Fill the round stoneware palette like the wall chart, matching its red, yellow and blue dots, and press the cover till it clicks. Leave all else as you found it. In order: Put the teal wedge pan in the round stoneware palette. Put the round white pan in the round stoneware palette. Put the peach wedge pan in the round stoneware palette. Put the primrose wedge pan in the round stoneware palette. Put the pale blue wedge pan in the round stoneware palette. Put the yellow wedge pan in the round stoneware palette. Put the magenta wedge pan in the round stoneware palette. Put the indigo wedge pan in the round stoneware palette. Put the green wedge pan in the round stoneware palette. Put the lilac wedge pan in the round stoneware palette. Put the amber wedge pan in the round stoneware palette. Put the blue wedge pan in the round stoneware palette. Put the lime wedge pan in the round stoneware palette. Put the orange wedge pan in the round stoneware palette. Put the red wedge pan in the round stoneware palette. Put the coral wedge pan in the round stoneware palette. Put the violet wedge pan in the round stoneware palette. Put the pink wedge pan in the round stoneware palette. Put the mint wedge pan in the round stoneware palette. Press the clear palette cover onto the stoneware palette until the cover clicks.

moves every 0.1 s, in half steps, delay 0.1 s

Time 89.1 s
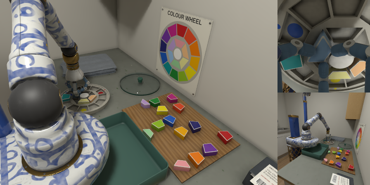C534 R424646456502600499593498463028t500477632i519510632m481511632e419524401

hold
Rt500503498i498498499m503497498
Rt500501499i499499499m501499499
R500494500t500499500i501500500m499500500
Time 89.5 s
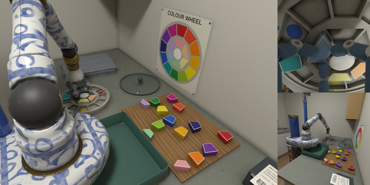C534 R424647456502600499593498463028t500477632i519510632m481511632e419525401

R500484500t500498500i501501500m499501500
R503474497t500499500
R517472495t500496500i504503500m496503500
R537474491500502500500t500493500i508505500m493504500
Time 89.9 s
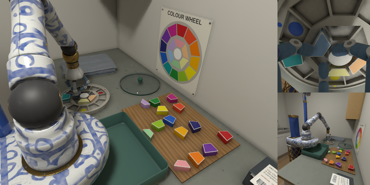C534 R425644456502600499593498463031t500475632i520511632m480511632e419523400

R574476482m493504500
R609478473500504500500i505503500
R626486468500504500500
R630494467500504500500
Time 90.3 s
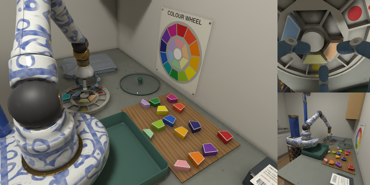C534 R442639452502600499592498461046t500469632i527515633m473515632e427517398

R630498467500504500500
R630498467500506500500
R632498466500506500500
R630498467500504500500
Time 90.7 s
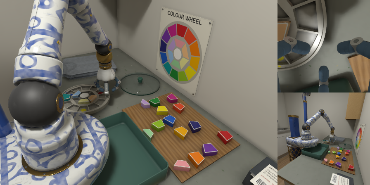C534 R466639445501600500591499458047t500468632i528515633m473516632e442514397

R628500468500504500500
R630498467500504500500
R630498467500504500500
R630498467500504500500
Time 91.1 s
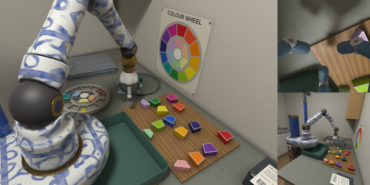C534 R497638437501600500589499455047t500468632i528515633m473516632e459515396

R630500467500506500500
R628502468
R608512471502504499500
R589522477502504499500
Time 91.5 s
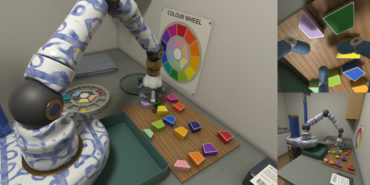C534 R524639430500600500588500452047t500468632i528515633m473516632e475519394

R560524484
R537518491
R515508495
hold
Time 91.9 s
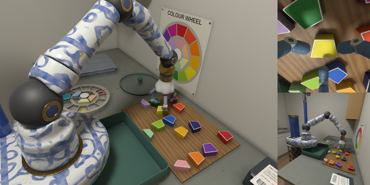C534 R535643427500600500587500451047t500468632i528515633m473516632e484526393

hold
hold
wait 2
R498500501
hold
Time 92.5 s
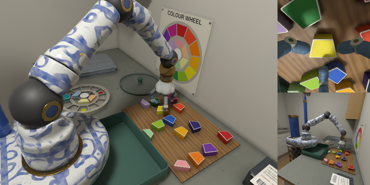C534 R535643426500600500587500451047t500468632i528515633m473516632e485526393

hold
hold
R500512500
R500524500
R500524500
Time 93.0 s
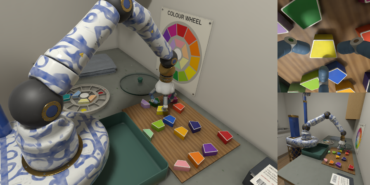C534 R535644426500600500587500451047t500468632i528515633m473516632e485526393

R500514500t500502500i497499500m502499500
R499508498t500504500i496498500m504498500
R500506500i496498500
Ri496498500m504498500
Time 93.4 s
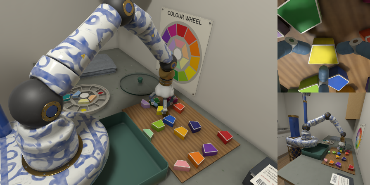C534 R535648426500600500587500451045t500469632i527515633m473515632e486529394

Ri500500501m504498500
Rt500503500i498499499m502499499
Rt500505498i495497497m504497497
hold
R500500500i495496497m504497498
R500496500t500505498i494496497
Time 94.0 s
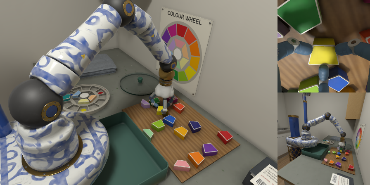C534 R535648426500600500587500451039t500472633i524514633m477513632e486529394

R500490500
R499478498
R499468498
R500460500
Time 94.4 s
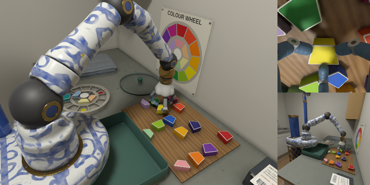C534 R535645426500600500587500451039t500472633i524515633m477513632e485527393

R500462500i494494496m506498497
R500474500t500506497i493494496m506497497
Rm507497497
Rm506497497
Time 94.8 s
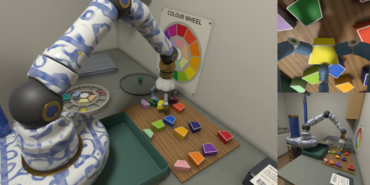C534 R535639426500600500587500451039t500472633i524514633m477513632e483523392

Ri493494496
R498498499
R483492499
R461484501
R423480502498498501500
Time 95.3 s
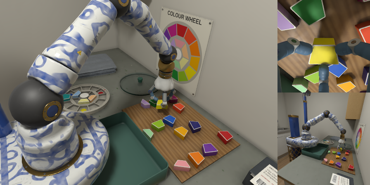C534 R534638426500600500587500451039t500472633i524514633m477513632e482522391

R390484502498494501500
R373492503498494501500
R371498501498494501500
R371502501498494501500
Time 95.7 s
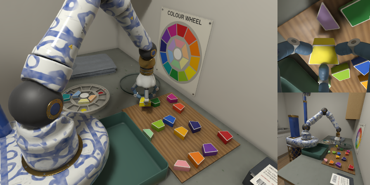C534 R513635427500600500588500453039t500472633i524514633m477513632e470514391

R367502503498494501500
R369502502499496502500
R371502501499494502500
R371502501499494502500
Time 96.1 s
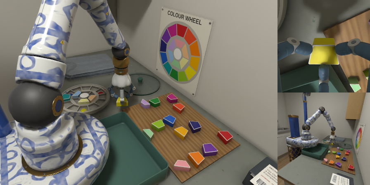C534 R482636428500600499590499457039t500472633i524514633m477513632e455508390

R369502502498494501500t500507497i493493496m506497498
R370502504498494501500
R373504503
R391512499499496502500
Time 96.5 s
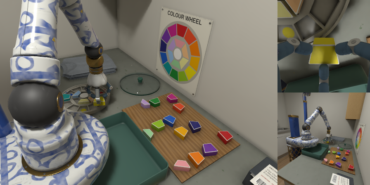C534 R458637429500600498592499461039t500472633i524514633m477513633e440506389

R410520500499496502500
R438520502
R465514500501498502500
R485506498
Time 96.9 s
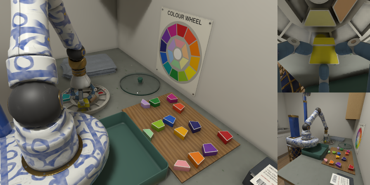C534 R438640430500600497593499463039t500472633i524514633m478513633e430508390

hold
hold
hold
R500508500498502499500
R500516500
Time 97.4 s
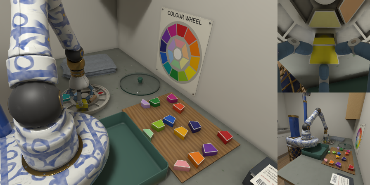C534 R437641429499600498593500464039t500472633i524514633m478513633e429508390

R501518502
R500514500
R500510500
R500508500
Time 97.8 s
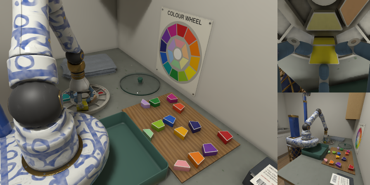C534 R437644429500600496593499463039t500472633i524514633m478513633e428511393

R500508500
R500508500
R500504500t500507496i493493495m504498498
hold
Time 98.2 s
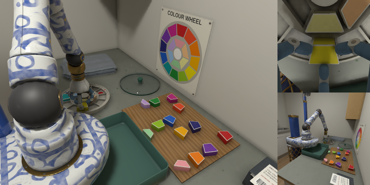C534 R436646429500600496593499463039t500472633i524514633m478513633e428512394

hold
R500506500
R500512500
hold
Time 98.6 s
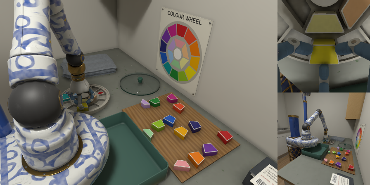C534 R436647429500600497593499463039t500472633i524514633m478514633e429512394

Rt500505497i495495496m503498498
Rt500502499i498498499m501499499
R500496500t500499500i501500500m499500500
R500486500t500498500i501501500m499501500
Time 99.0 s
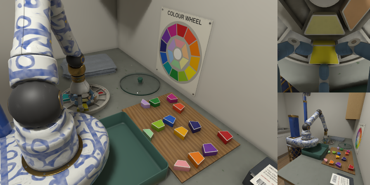C534 R436648429500600497593499463039t500472633i524514633m477514633e429513395

R504474499t500497500i502501500m498501500
R518472503500502500500t500497500i503502500m496502500
R538474507i502501500
R576474517500504500500
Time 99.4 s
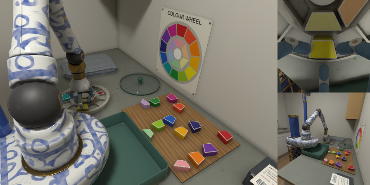C534 R438644430500600497593499463043t500470633i526515633m476515633e429510392

R611476523500506500500
R631486525502506499500
R633494527502506499500
R633498527501506498500
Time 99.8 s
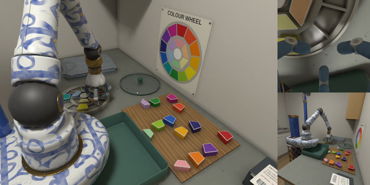C534 R459639434499600497591499459047t500469633i527516633m473516633e441510393

R633498527501506498500
R633498527502506499500
R633498527502506499500
R633498527502506499500
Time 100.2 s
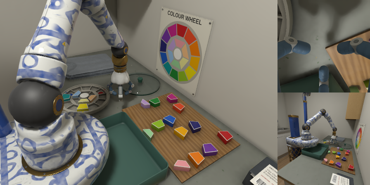C534 R487639439500600498590499455047t500469633i527516633m473516633e456515397

R635498526502506499500
R635498526501506498500
R633498527503506497500
R631498527504506499500
